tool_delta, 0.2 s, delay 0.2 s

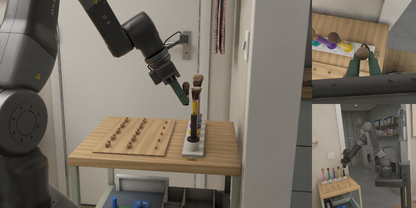R 76 253 1023, 52 85 6, 12 0 -99, 17. Base. Camera 416, 0 25 97, 100 0 0

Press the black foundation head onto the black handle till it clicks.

R512500528500500500483
